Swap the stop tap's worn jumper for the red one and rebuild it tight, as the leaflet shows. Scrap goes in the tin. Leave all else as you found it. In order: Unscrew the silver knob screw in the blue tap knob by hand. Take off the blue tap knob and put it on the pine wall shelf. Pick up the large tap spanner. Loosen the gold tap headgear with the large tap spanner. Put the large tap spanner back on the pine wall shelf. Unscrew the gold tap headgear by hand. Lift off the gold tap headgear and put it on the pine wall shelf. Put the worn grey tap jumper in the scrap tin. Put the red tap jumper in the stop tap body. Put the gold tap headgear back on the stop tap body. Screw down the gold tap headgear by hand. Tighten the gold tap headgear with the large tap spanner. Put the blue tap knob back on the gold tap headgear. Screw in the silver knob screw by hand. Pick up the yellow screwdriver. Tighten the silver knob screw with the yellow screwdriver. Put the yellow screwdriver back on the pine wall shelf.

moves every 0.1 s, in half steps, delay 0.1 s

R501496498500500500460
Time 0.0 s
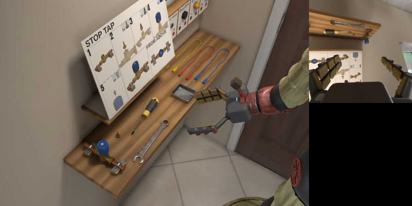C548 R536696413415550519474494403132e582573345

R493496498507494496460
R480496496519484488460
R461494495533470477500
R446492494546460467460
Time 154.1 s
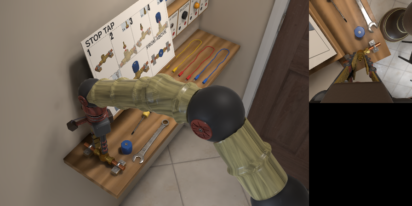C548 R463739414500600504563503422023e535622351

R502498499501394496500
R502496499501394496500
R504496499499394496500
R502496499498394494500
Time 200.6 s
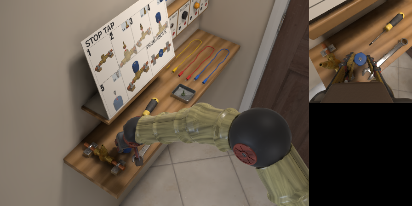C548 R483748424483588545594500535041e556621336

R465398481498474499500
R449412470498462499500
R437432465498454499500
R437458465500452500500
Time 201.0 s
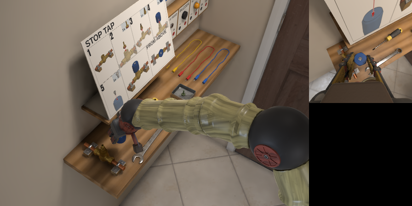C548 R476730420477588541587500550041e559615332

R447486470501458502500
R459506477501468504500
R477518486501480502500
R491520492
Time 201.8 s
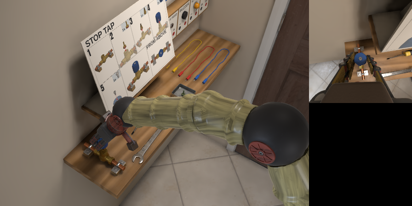C548 R463729414465588532566499575041e557615334

R501500498
R501504498
R504508499
R504508499501498502500
R504506499
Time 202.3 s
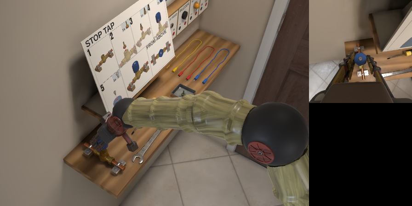C548 R463731413465588532566499575041e556615334

R502506499
R502506499
R502508499
R502508499
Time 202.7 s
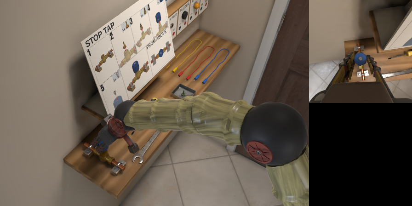C548 R464733413464588532565500576041e556615334

R501508498
R501508498
R502508499
R502508499
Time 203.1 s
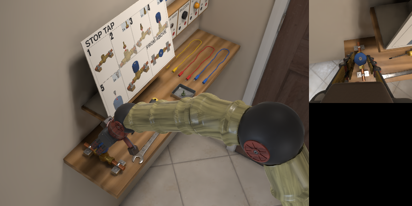C548 R463735413464588532565500576041e555616335

R502508499
R504510499
R503510497
R503508497
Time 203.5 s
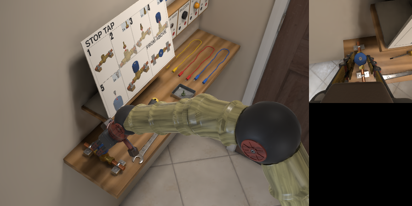C548 R463738413464588532565500576041e554617336

R503508497
R503506497
hold
hold
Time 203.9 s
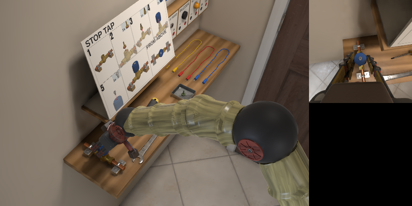C548 R463740413464588532565500576041e553617336

R502496499500500500500
hold
hold
hold
R502496499500500500514
R502496499500500500512
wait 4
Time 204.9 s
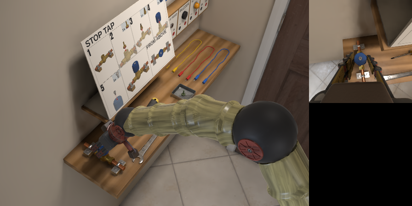C548 R463740413464588532566500576051e553617336

hold
R508484493
R515466487
R518452484498500499500
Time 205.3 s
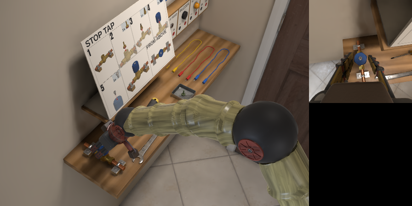C548 R464738413464588532566500576054e556616334

R517452486497498497500
R509466495495496489500
R501480502491494484463
R496490507488492481500
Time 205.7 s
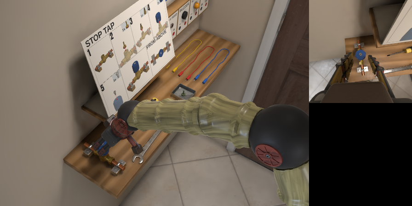C548 R467730411467590529564499577054e557614333

R494494508487490479500
R496494507487490479500
R495496506485490479500
R495498506485490479500
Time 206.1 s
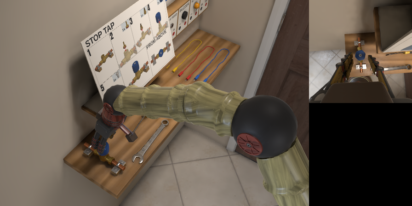C548 R465729412480596518558497581048e549615340

R494500506485490479500
R491502505485490479500
R491502505486490481500
R495504504489492485500
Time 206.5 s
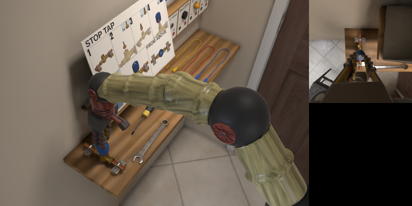C548 R463730413494600506552498586016e540619348

R499506502493494490500
R502510499
R502512499
hold
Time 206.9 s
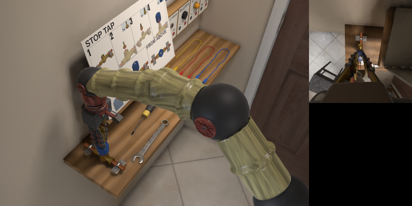C548 R463732414500600501548499588017e536621351

R500500500
hold
R501498498
R501498498500500500492
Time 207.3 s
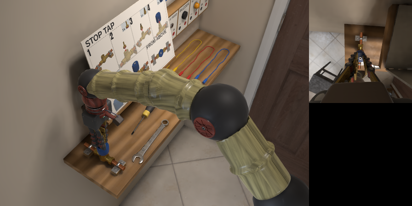C548 R463733414500600501548499588017e536621351

hold
R502496499
hold
hold
hold
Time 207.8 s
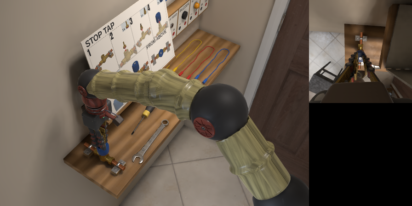C548 R463733414500600501548499588010e536621351

hold
R501496498500500500497
hold
hold
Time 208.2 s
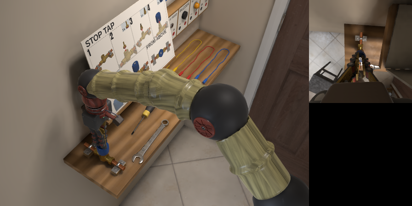C548 R463733414500600501548499588008e536621351

R501496498500504500500
R501496498501536502500
R501496498502576501500
R501498498501600502500
